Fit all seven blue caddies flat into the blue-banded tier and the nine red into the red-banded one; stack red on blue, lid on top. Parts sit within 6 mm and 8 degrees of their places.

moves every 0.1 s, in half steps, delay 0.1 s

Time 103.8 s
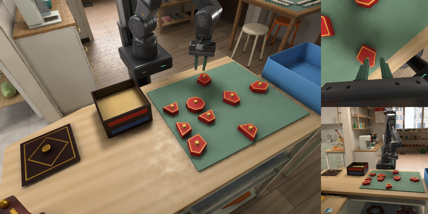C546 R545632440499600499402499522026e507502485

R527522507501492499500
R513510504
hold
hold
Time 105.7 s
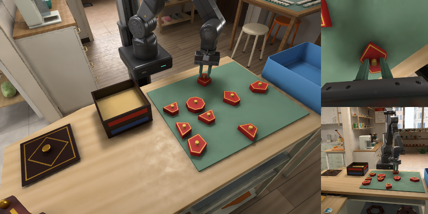C546 R549643441500600500402500518026e516507481

hold
hold
R499500501500500500474
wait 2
R497498500
hold
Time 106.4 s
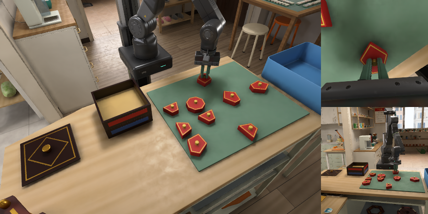C546 R549643441500600500402500518013e517507481

hold
R499492501
R499482501
R499464501
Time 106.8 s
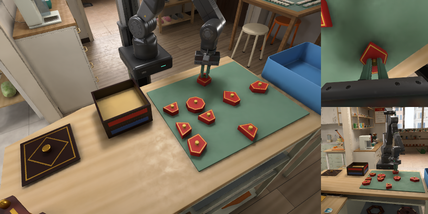C546 R549642441500600500402500518012e515506481

R499440501
R493424499
R483420491
R468424478500502500500
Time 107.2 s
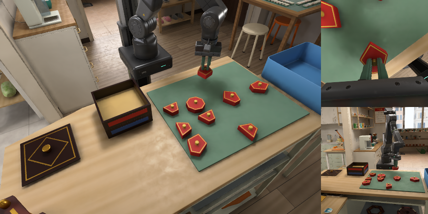C546 R547627440500600500402500518012e505501487

R444428463500504500500
R426442452500506500500
R417462447500506500500
R414482444499506501500
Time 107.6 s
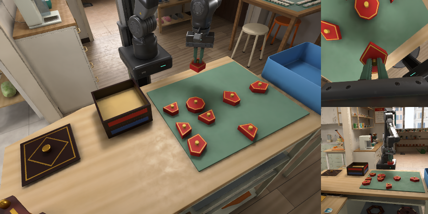C546 R535615432500600500402500521012e494497490

R413494442499506501500
R413500442499506501500
R413502442499506501500
R414502444500506500500
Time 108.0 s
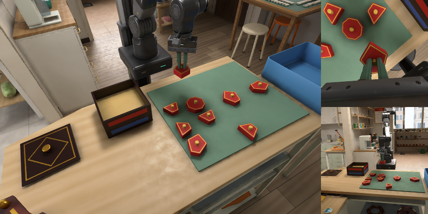C546 R514613418500600500404500526012e487497485

R414500444500508500500
R414500441499506501500
R413500442499506501500
R414502444500506503500
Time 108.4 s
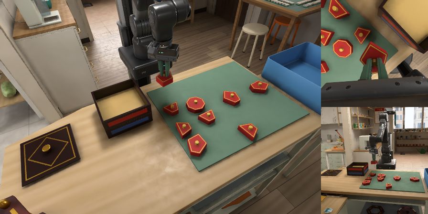C546 R495613405501600500405501531012e483498477

R414500444500506503500
R414500444499506501500
R414500444500506500500
R414500444500506500500
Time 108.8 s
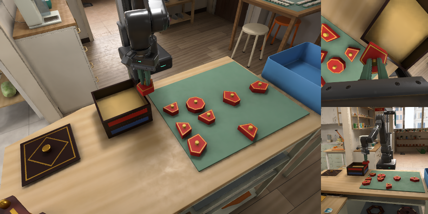C546 R476614392500600501407500536012e478501468

R416500445499506501500
R416500445499506501500
R416504445499508501500
R424510451
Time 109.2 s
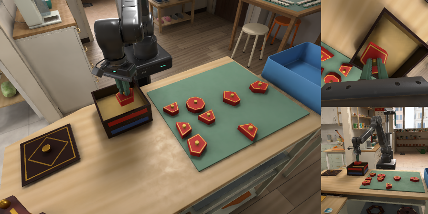C546 R457614379500600500409500540012e472506457

R438516460499504501500
R455514471499504501500
R473508484
R487502496
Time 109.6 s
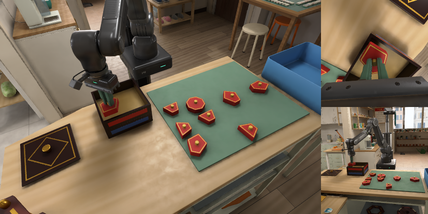C546 R446618372500600500410500543012e467511449

R497500500
hold
hold
hold
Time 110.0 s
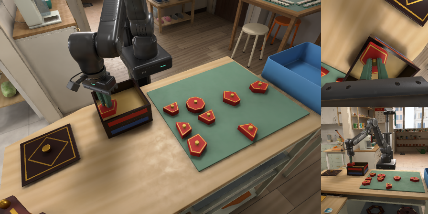C546 R446618372499600500409500543012e467511449

hold
hold
R503496506
R504496507
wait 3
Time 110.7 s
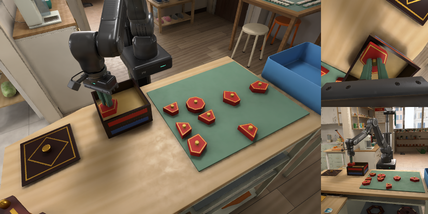C546 R446618372499600500409500542012e467511449

R501508501500502500500
R501518501
R501526501
R500528503
R500530503
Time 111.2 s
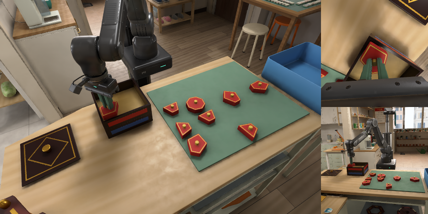C546 R446622372500600500410500543012e467513446

R500530503
R500528500
R500522500
R501516501
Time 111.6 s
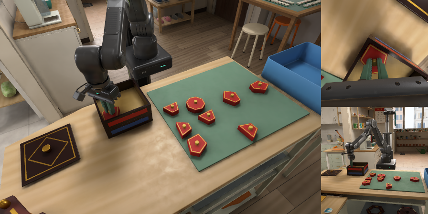C546 R446629372500600500410500543012e467515443

R501508501
R500502503
hold
hold
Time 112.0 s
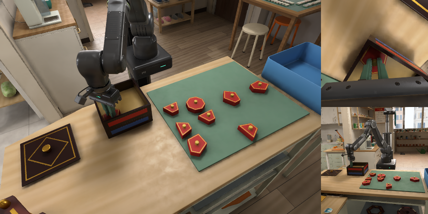C546 R446631372500600500410500543012e467516442

hold
R501498501500500500513
hold
hold
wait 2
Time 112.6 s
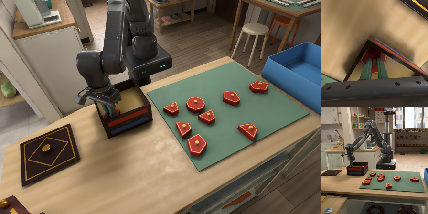C546 R446631372500600500410500543025e467516442

hold
R500494503
R500484503
R501470504
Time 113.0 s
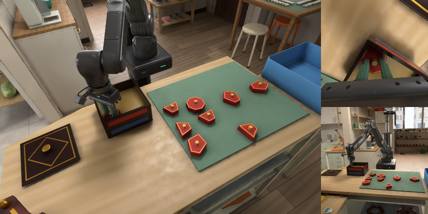C546 R446630372500600500410500543025e467516443

R503454503
R507454501
R514468500
R535484499
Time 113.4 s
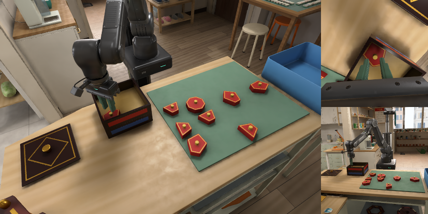C546 R448622371500600500410500543025e468513447

R561492496
R581496497
R591498495
R592498494
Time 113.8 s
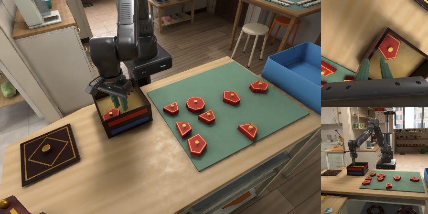C546 R464621370499600500410499543025e475512447

R592498494
R592498494
R593498493
R593500493
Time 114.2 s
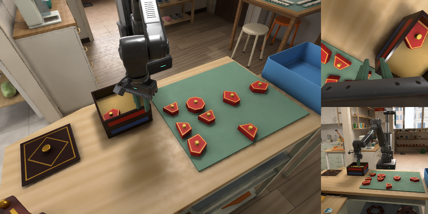C546 R484621368499600500410499543025e484514447

R593500493500502497500
R592498494
R592498494
R592498494
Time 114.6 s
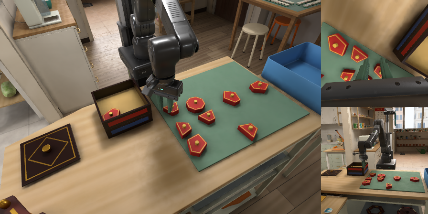C546 R505621366500600500410500544025e494516446

R592498494
R592500494
R593498493
R593498493
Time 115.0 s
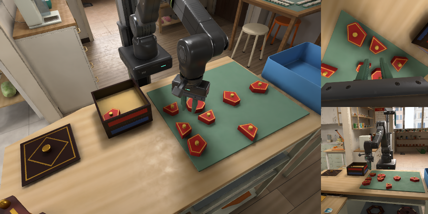C546 R526621364500600500410500544025e504521444

R591498493
R591500493
R592498494
R592502494
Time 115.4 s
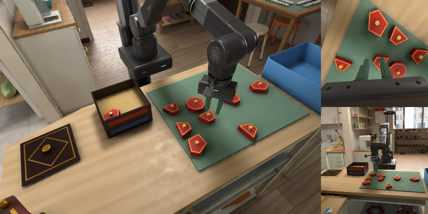C546 R547621362500600500410500544025e514528442

R591510493
R591526493
R591544493
R584552494
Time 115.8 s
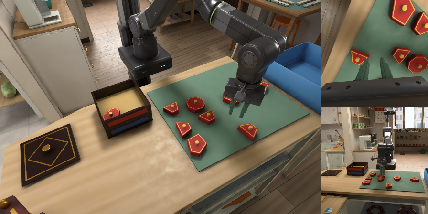C546 R567627361500600500410500544025e526540439

R568548495
R547534496
R528520498
R513508499
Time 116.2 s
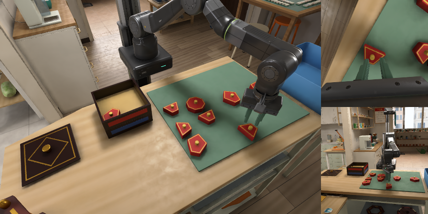C546 R579635359500600500410500544025e533551437

R503502500500502500500
R499498501
hold
hold
hold
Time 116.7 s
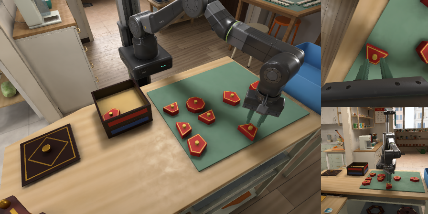C546 R580636359500600500411500545025e534552436

hold
R494498500
hold
hold
hold
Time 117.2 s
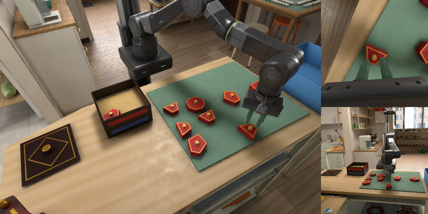C546 R579636359500600500411500545025e534552436

R497506500
R497514500
R499526501
R499532501
R499526501
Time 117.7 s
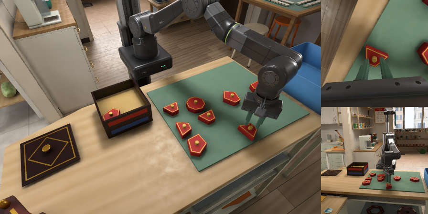C546 R579640359500600500411500545025e534554435

R499514501
R499504501
hold
hold
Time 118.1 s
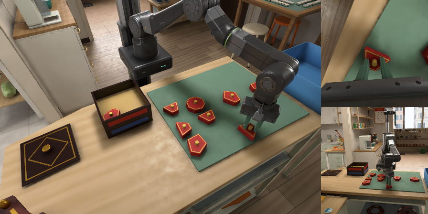C546 R579643359500600500411500545025e535555435

R499498501499500499474
hold
hold
hold
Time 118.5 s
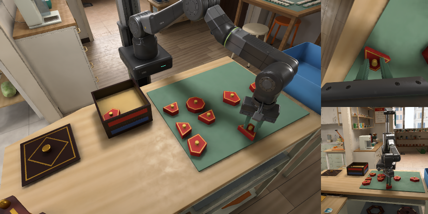C546 R579643359500600500411501545025e534555435

hold
hold
R496496501
R496488501
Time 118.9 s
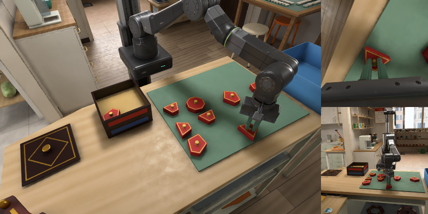C546 R579643359500600500411500545012e534555435

R499474501
R499450501
R497430503500498500500
R489420503500496500500
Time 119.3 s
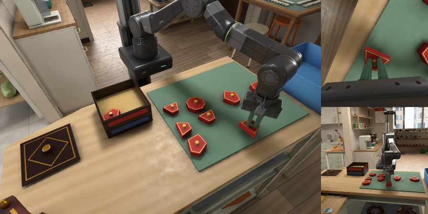C546 R579633359500600500410501544012e533551437

R473422504500492500500
R446424508500482500500
R423432513500474500500
R408450514500468500500
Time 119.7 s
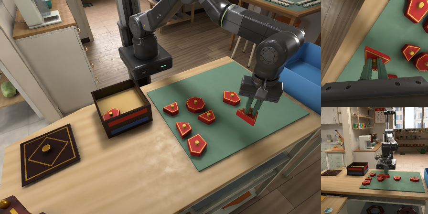C546 R568617361501600499406501533012e525538441

R402472514501466501500
R399488514501466501500
R401496516500466500500
R401498516500466500500
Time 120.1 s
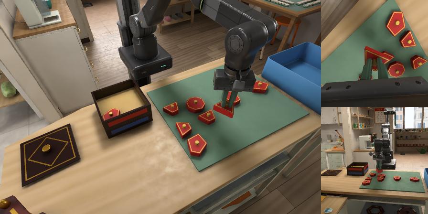C546 R547614364501600500400501507012e513525445

R401498516499466501500
R401498516500466503500
R401498516501464501500
R401498516500464500500
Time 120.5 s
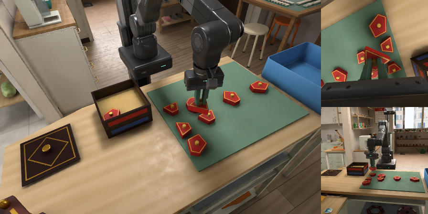C546 R525614367500600500402500480012e502517448

R401498516500466500500
R401498516500466500500
R401498516499466501500
R401496516499466501500
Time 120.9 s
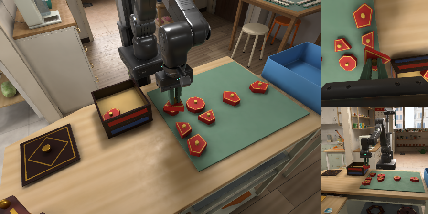C546 R503614370501600500411500455012e491512451

R402498517501466501500
R404500516501464501500
R402498514499464501500
R401500516499466501500
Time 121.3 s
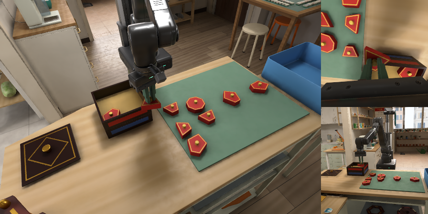C546 R481614373500600500426500433012e481509453

R404506516501466501500
R419512515501472501500
R436516512500478500500
R459512509499484501500
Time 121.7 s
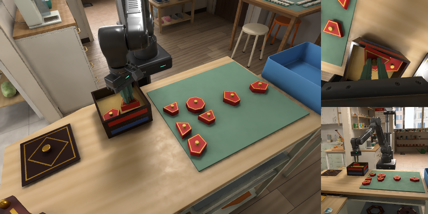C546 R463617375500600500442501418012e474509453

R477506505499492501500
R493502504
R499500504500498500500
hold
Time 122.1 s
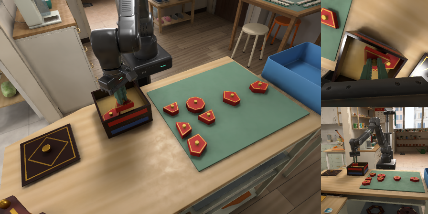C546 R460618376500600500446500416012e473509453

hold
R501498501
hold
R501502501
R503512503500502500500
R503522503
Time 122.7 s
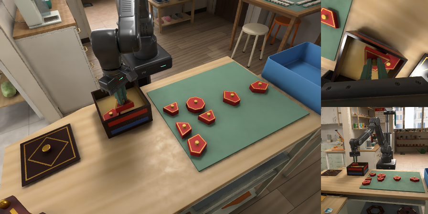C546 R460619376500600500446500416012e473509452

R500528503
R500530503
R499530501
R500528500
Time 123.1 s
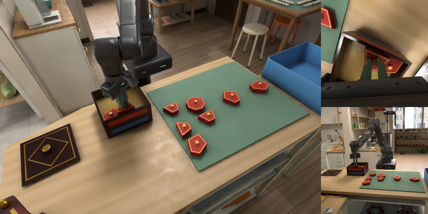C546 R460625376500600500445500416012e473512448

R499526499
R499520499
R499512501
R500506503
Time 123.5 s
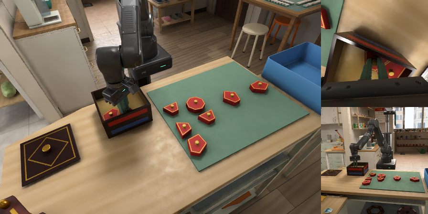C546 R460631375500600500445500416012e473514445

hold
hold
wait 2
R503500503
R504500504
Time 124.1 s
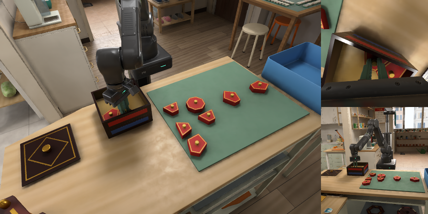C546 R460631375500600500445500416012e473514445

hold
hold
hold
R500500503500500500513
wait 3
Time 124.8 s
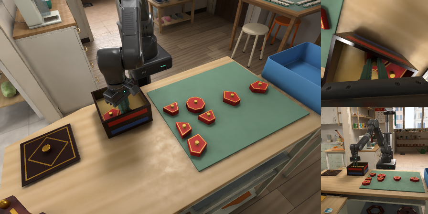C546 R460632375500600500445500416020e473514445

hold
hold
R500492503
R500484503
R501470501
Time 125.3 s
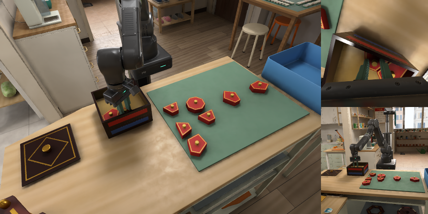C546 R460631375500600500445500416025e473513446

R501454501
R506454503
R514466500499498501500
R534484495500494500500
